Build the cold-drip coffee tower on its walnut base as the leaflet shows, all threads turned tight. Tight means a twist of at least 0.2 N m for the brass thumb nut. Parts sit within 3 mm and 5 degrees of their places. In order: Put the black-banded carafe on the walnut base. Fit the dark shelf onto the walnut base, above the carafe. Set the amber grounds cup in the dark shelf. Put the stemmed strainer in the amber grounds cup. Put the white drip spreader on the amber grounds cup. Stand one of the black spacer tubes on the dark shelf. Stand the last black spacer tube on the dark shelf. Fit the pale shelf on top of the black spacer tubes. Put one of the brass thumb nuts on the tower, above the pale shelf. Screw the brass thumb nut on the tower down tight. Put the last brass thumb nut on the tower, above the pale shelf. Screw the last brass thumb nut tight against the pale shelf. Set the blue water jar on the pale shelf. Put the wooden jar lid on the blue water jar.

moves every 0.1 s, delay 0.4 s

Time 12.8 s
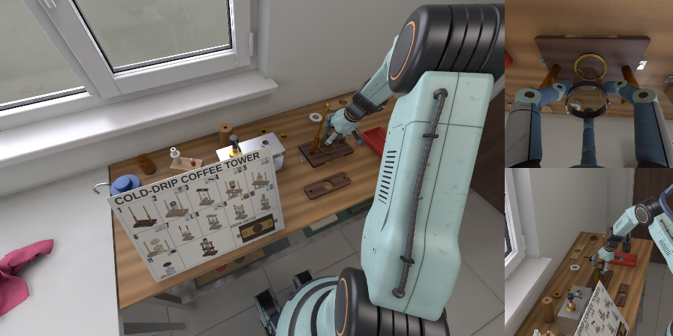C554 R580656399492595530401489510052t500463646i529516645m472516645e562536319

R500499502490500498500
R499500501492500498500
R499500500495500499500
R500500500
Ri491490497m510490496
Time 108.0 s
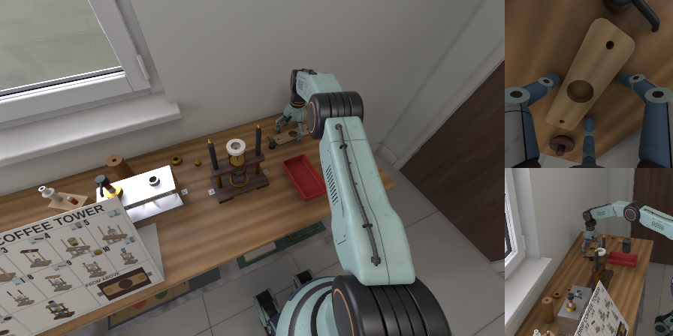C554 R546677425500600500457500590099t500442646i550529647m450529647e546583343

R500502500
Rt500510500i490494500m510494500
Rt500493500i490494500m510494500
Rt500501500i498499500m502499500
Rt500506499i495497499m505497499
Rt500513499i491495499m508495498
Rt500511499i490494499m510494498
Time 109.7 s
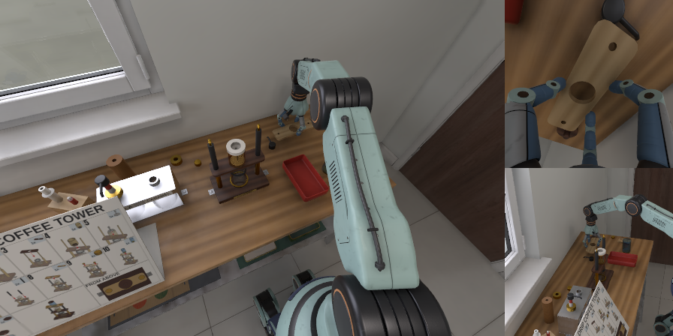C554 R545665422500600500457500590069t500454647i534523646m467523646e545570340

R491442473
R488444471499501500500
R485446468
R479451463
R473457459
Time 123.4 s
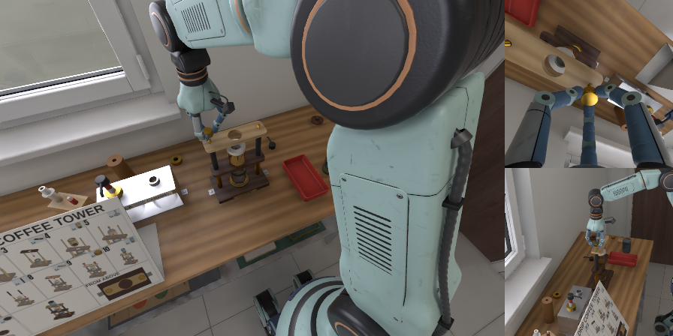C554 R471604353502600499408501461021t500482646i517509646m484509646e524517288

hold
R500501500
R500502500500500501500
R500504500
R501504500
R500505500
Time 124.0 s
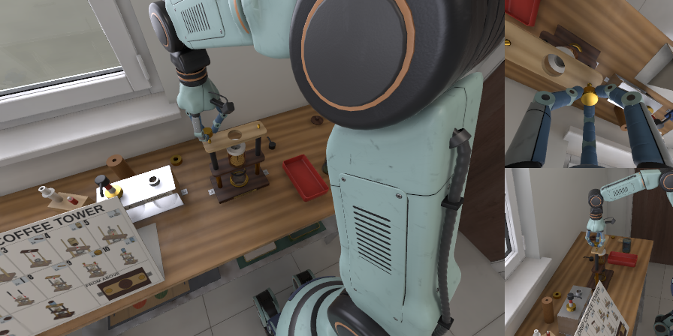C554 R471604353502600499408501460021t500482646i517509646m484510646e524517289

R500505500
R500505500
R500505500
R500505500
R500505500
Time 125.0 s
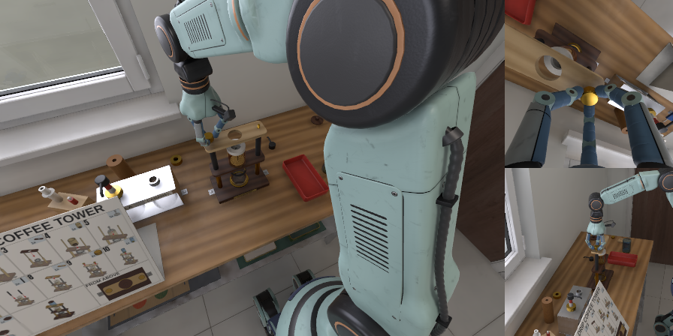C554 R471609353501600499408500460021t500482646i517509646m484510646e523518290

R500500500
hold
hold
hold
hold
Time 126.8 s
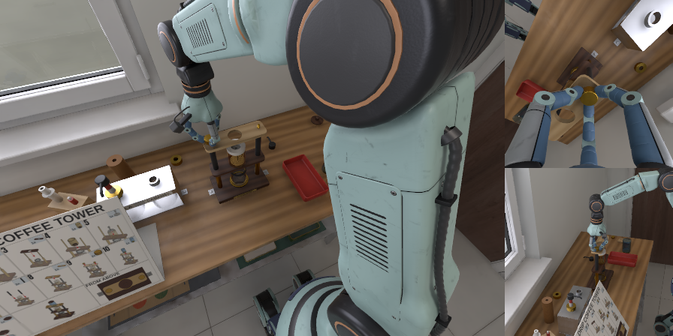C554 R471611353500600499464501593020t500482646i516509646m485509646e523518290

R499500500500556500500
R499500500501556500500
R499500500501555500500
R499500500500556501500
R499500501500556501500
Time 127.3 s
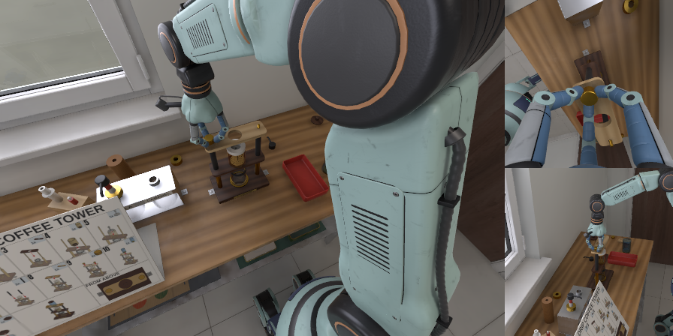C554 R471611353500600500555500583020t500482646i516509646m485509646e523518289

R500500501501555500500
R500500501501556500500
R500500501500552500500t500510495i485493492m515493493
R500500501500532500500t500503499i495497498m505498498
Rt500499500i501501500m499500500
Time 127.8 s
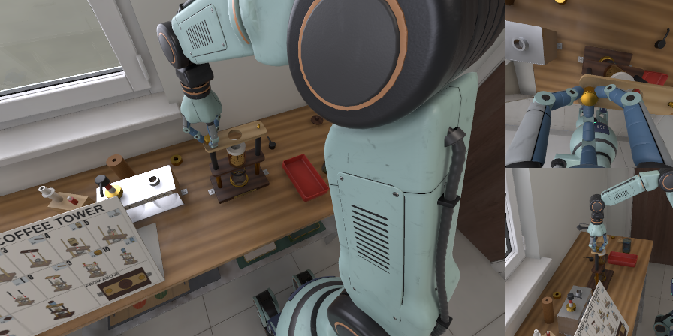C554 R471611353500600501599500484020t500482646i516509646m484509646e523518289

R500500500500502500500t500497500i503502500m497501500
Rt500495500i504502500m496502500
Rt500494500i504503500m495503500
Ri503502500
Rt500498500m498501500
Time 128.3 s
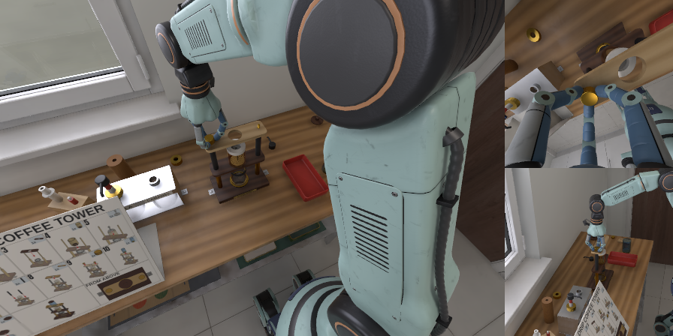C554 R471611353501600501578500438024t500481646i517510647m483510647e523518289

hold
hold
R500500500500496500500
R500500500500477500500
R500500500500456500500
R500500500500446499500
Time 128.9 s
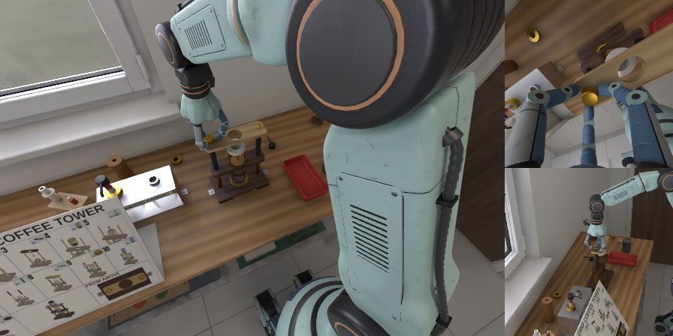C554 R471611353501600500578500438035t500475646i522513647m478512647e523518289

R500500500500446499500
R500500500499446500500
R500500500499445500500
R500500500500445500500
R500500500500445500500
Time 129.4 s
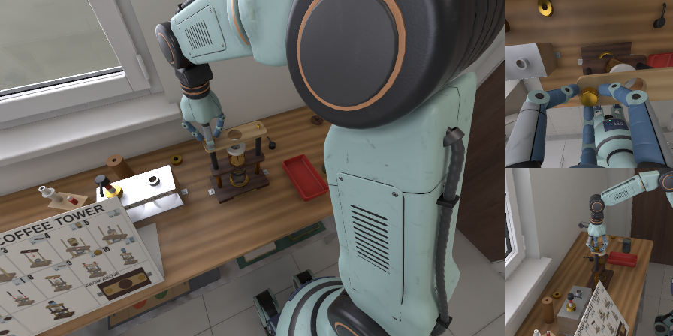C554 R471611353501600501599499488035t500475646i522513647m478512647e523518289

R500500500500445499500
R500500500500445499500
R500500500499445500500
R500500500499445500500
R500500501500445499500
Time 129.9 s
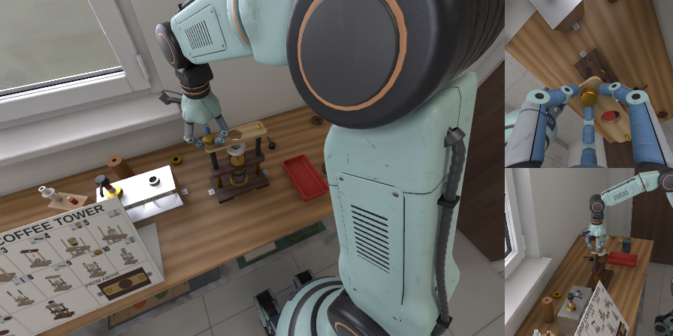C554 R471611353500600501561499579035t500475646i522513647m478512647e523518289

R500500500500446499500
R500500500500445500500
R500500500499445500500
R500500500500445499500
R500501500500445499500
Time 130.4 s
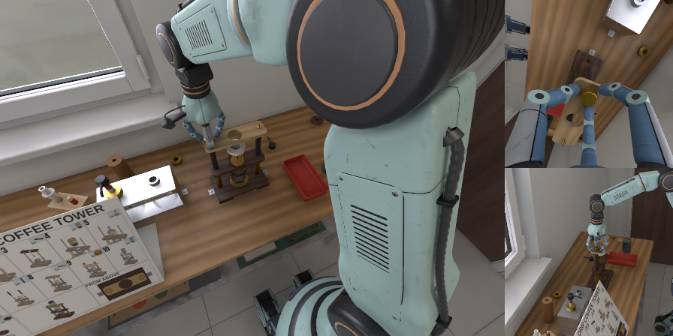C554 R471611353501600501453500588035t500475646i522513647m478512647e523518289

R500500500500444500500
R500500500499445500500
R500500500500445499500
R500500500500445499500
R500500500500445500500
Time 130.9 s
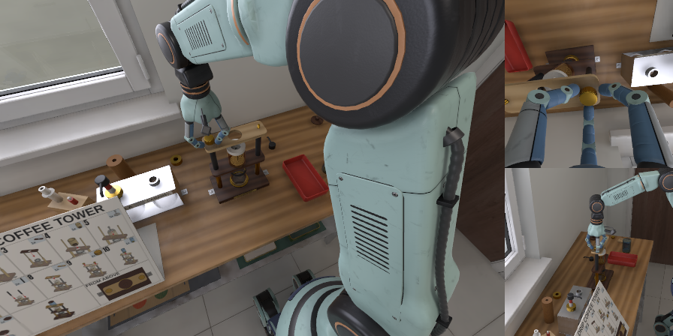C554 R471611353501600500400501504035t500475646i522513647m478512647e523518289

R500500500500445500500
R500500500500446500500
R500500500500446500500t500505500i496497500m505498500
R500500500500445499500
R500500500500449499500i496497500m505498500
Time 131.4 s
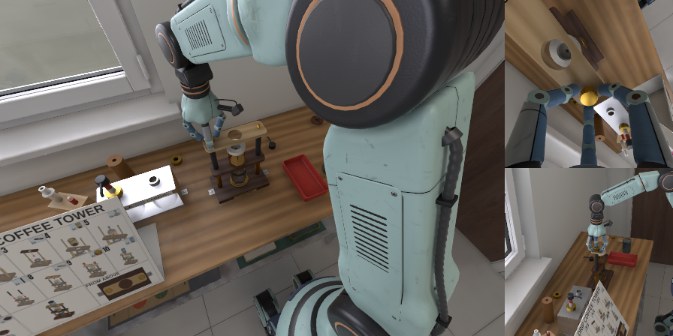C554 R471611353500600500438501421035t500475646i522513647m478512647e523518289

R500500500500468500500t500505500i496498500m505497500
Ri499500500m505497500
Rt500499500m502498500
Rt500505497i492495496m508496496
R500500500500504500500t500510495i487491493m513493492
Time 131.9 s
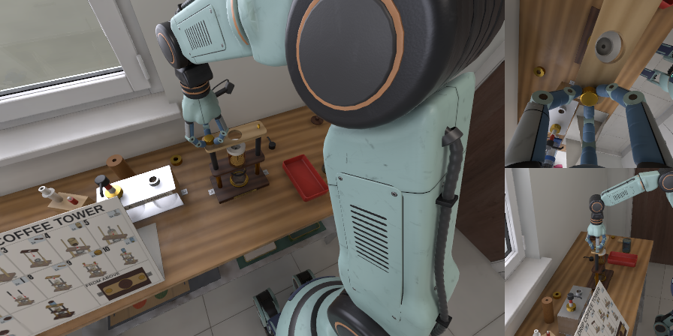C554 R471611353501600500539500408026t500480646i518511647m483510647e523518289

R500500500500523500500t500511495i486491493m514492492
R500500500500543500500
R500500501500553500500m512492493
R500500500500555500500t500511495i485492492m513491492
R500500500500556500500t500513495i483491491m515489491
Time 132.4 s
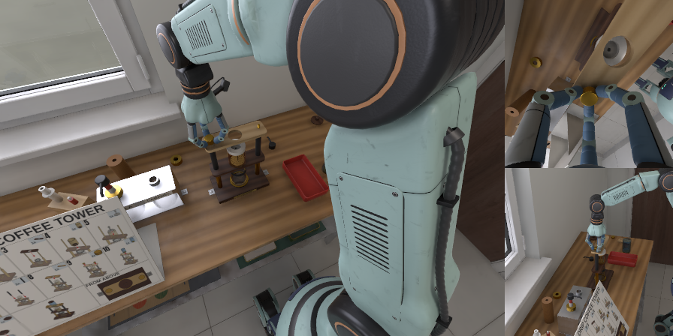C554 R471611353500600500541500409022t500481646i517510646m485509647e523518289

R500500500500555501500t500514493i481490489m517488489
R500499500500555501500
R500499500500555500500i482490490
R500500500500555500500
R500500499500555500500
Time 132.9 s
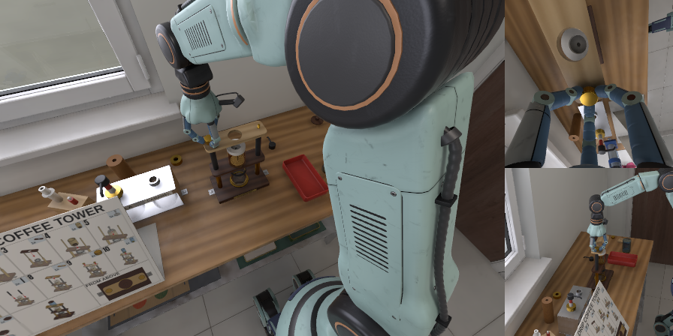C554 R471611353501600500442500418021t500482646i517509646m486509646e523518289

R500499499500556500500
R500499499500555500500
R500500499500554501500
R500500499501555501500
R499499499500556500500
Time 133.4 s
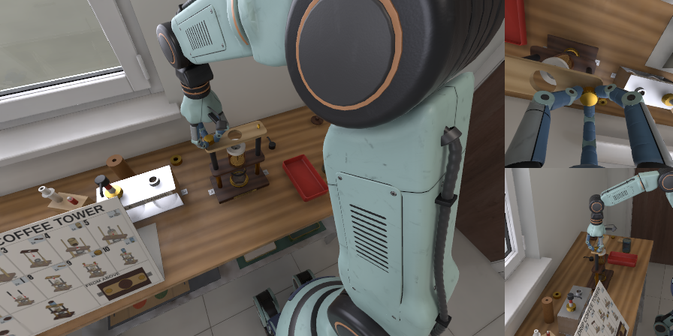C554 R471611353501600500400501498020t500482646i516509646m486509646e523518289

R499499499500556500500
R499499500500554500500
R499499500500554500500
R499499500501555501500
R499499500501555501500
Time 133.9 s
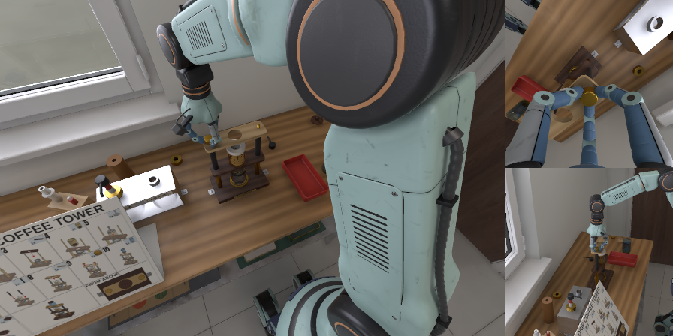C554 R471611353501600500448500586020t500482646i516510646m485509646e523518289

R499499500500555500500
R499499500500555500500
R499499500501555500500i483489490m516487489
R499499500501555500500
R499499500500556501500
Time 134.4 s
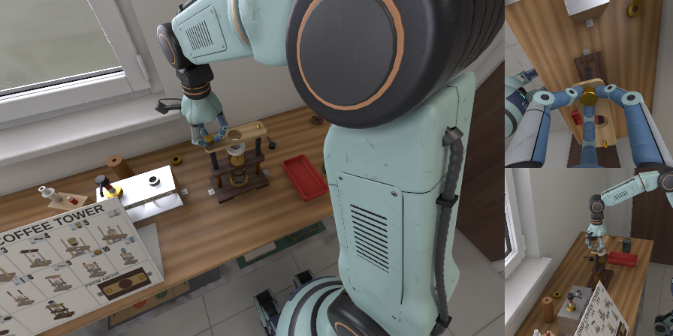C554 R471611353500600500547500588020t500482646i516510646m485509646e523518289

R499499500500555501500
R499499501501555500500
R499499501501551500500t500511495i487491493m513490492
R499499501500531500500t500504499i496497498m505497498
R499499501500511500500t500499500i501500500m499500500
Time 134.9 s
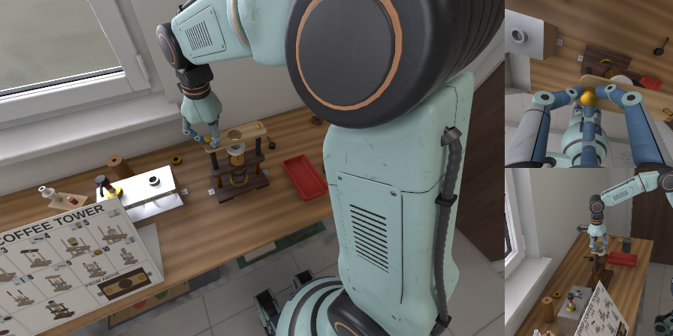C554 R471612353500600500600500504020t500482646i516510646m485509646e523518289

Rt500497500i502502500m497501500
Rt500495500i503502500m496501500
hold
Rt500498500
Rt500499500m498501500
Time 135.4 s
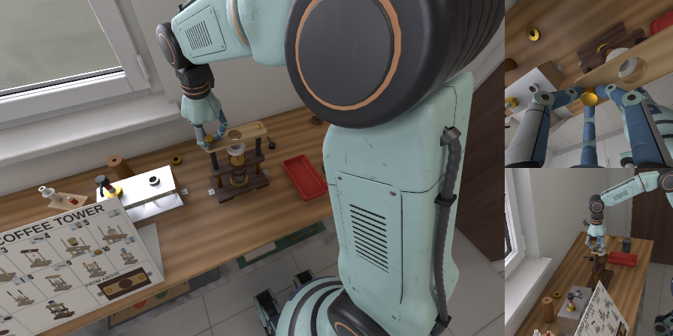C554 R471611353501600500579499438023t500482646i517510646m484510647e523518289

Rt500499500i501500500m498501500
Ri501500500m498501500
R500500500500496500500t500499500i501500500
R500500500500477500500
R500500500500456500500
R500500500500447500500
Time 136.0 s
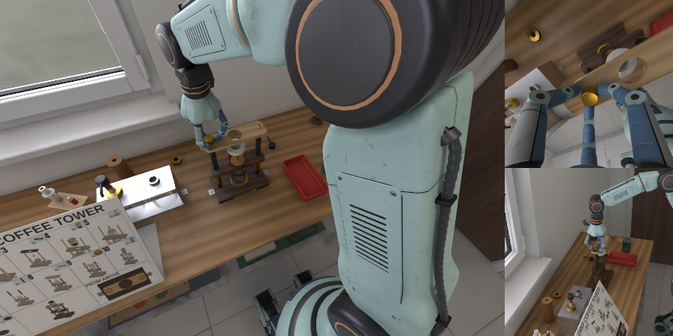C554 R471611353501600500579500439032t500476646i521512646m480512647e523518289

R500500500500446500500
R501500500500445500500
R501500500500445499500
R500500500500445499500
R499500500499445500500
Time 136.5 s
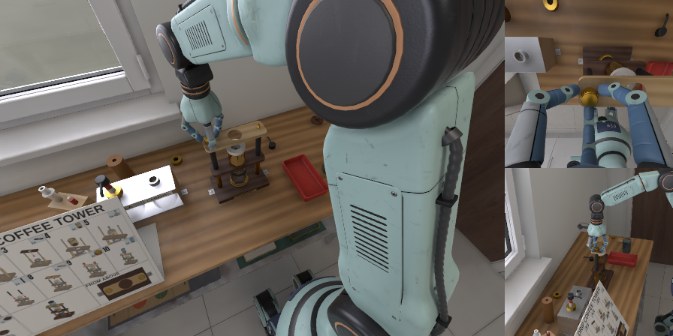C554 R471611353500600500600500499033t500476646i521512647m479512647e523518289

R500500500499445500500
R500500500500446500500
R500500500500445500500
R500500500500445499500
R500500500500445499500
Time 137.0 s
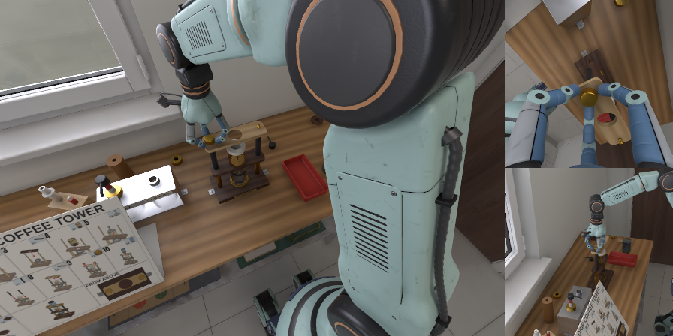C554 R471611353500600500551500586033t500476646i521512647m479512647e523518289

R500500500500444500500
R500500500499445500500
R500500500500446500500
R500500500500445500500
R500500500500445499500
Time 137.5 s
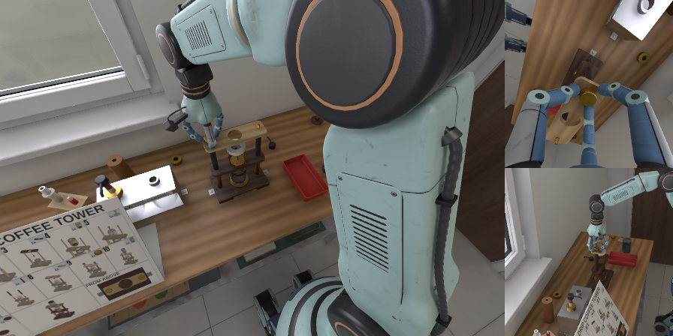C554 R471611353501600500451500587033t500476646i521512647m479512647e523518289

R500500500500446499500
R500500500500446500500
R500500500500445500500
R500500500500445500500
R500500500500445499500
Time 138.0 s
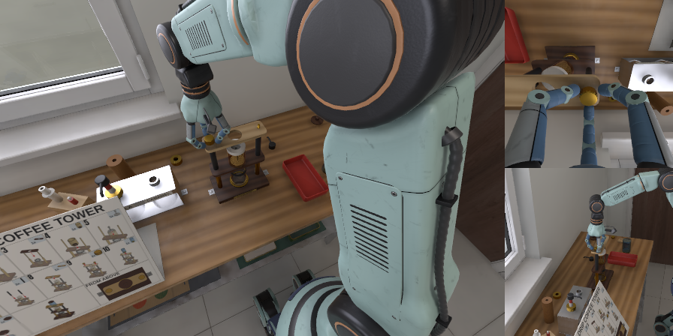C554 R471611353501600500400501502034t500476646i521512647m479512647e523518289

R500500500500445499500
R500500500500444500500
R500500500500445500500t500504501i496498500m505497500
R500500500500445500500
R500500500500449500500t500504500i496497500
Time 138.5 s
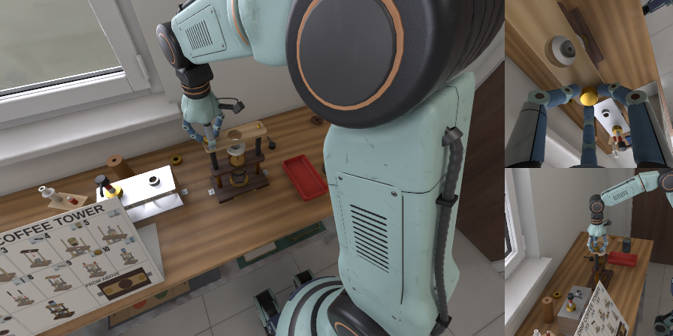C554 R471611353501600500456500410034t500476646i521512647m479512647e523518289

R500500500500468500500t500506500i496497500m505497500
R500500500500488500500t500506500i500499500m505497500
Rt500503499i497498498m504498498
Rt500507496i489494495m511494494
R500500500500504500500t500513492i482490490m517491489
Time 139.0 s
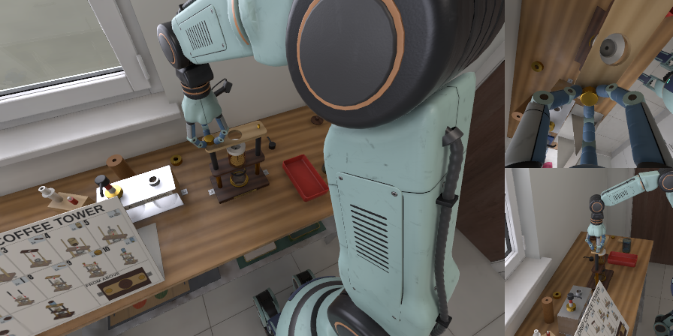C554 R471611353500600500543500410024t500480647i518510647m483510647e523518289

R500500500500524500500t500510495i486492493m514493492
R500499500500544500500
R500499500500553500500t500510495i485493492m514492492
R500499500500555500500t500512494i483492491m515491491
R500499499500555500500t500514494i481491490m517489490
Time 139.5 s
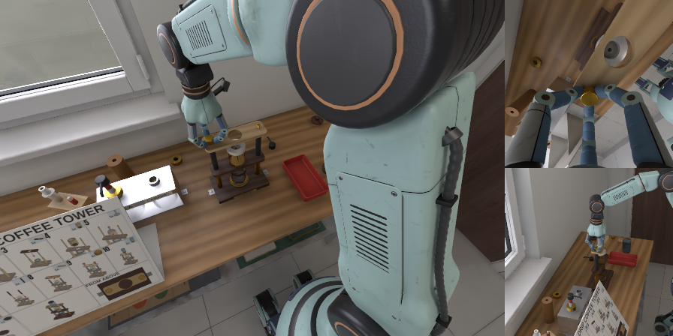C554 R471611353500600500538500407021t500482646i517509646m485509646e523518289

R500499499500555500500t500514493m518489489
R500499499500555500500
R500499500500556500500
R500499500500555500500
R499499499501555501500
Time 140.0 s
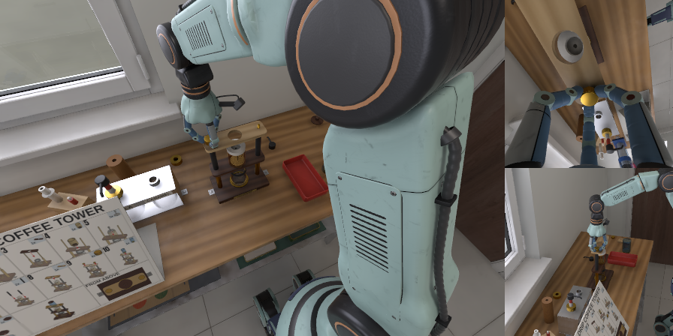C554 R471612353501600500443500418021t500482646i517508646m485509646e523518289

R499499499501556501500
R499499500500556500500
R499499500500555500500
R499499500500555501500
R499499500500555501500t500515493i481493490
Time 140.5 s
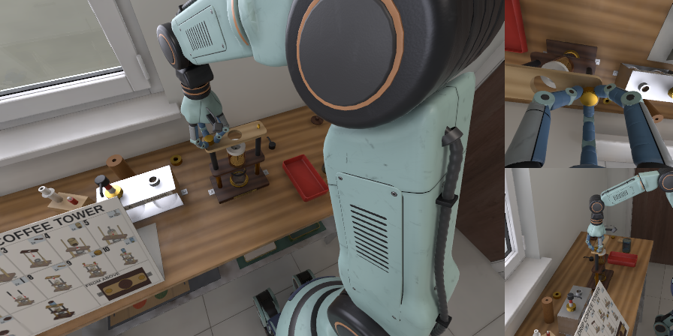C554 R471612353500600501402500519020t500481646i516508646m485508646e523518289

R499499500500556500500
R499499500501555500500
R499498500501555500500
R499498500500555501500
R499499500500555501500
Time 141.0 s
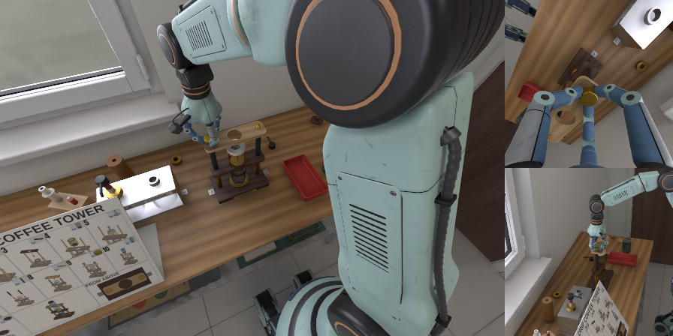C554 R471612353501600500457501590020t500481646i516509646m485508646e523518289

R500499501501555500500
R500498501501555500500
R500498500500555501500
R500499500500555501500
R500498500500556500500
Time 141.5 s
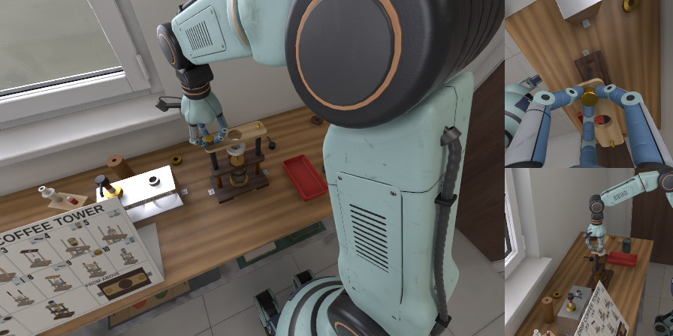C554 R471612353501600500565500576020t500482646i515509646m484508646e523518289

R500498500500555500500
R500498500501555500500
R500498500501551500500t500510495i486493493m515492492
R500498500500532500500t500504499i495498498m505497498
Rt500499500i501501500m499500500
